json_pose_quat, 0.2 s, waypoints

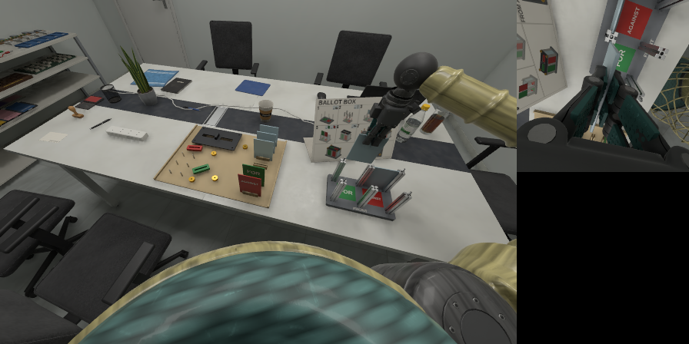R 505 -537 272, 1 -1 -100, -86 51 -1, 3. Base. Head -15 51. Camera 124 -21 712, 61 -16 -78, -26 -97 0
{"arm": {"position": [0.505, -0.537, 0.272], "rotation": [0.003, -0.497, 0.868, -0.006], "gripper": 0.003}, "base": [0.000, 0.000, 0.000], "head": [-0.260, 0.890]}

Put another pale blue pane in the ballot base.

{"arm": {"position": [0.505, -0.537, 0.258], "rotation": [0.000, -0.497, 0.868, -0.009], "gripper": 0.000}, "head": [-0.259, 0.890]}
